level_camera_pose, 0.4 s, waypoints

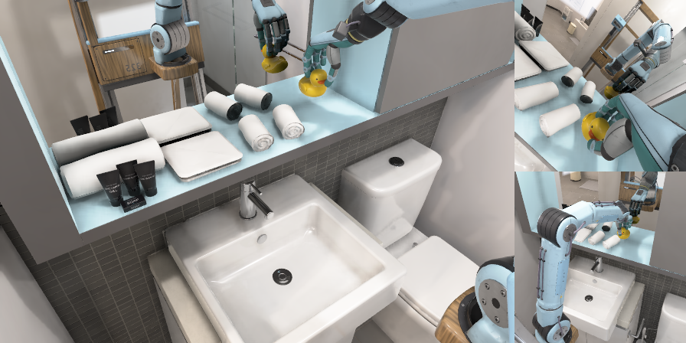R 150 376 849, -7 99 12, -69 -14 71, 41, tips 15 18 124, 21 72 126, 4 75 125, -12 67 122, -28 69 109. Camera 1673, 0 62 78, 100 0 0
R537594462493599512431486571041t500500500i500500500m500500500r500500500l500500500

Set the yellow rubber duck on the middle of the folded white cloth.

R502593442488599508406486532026t500511499i500494499m500495499l500501500
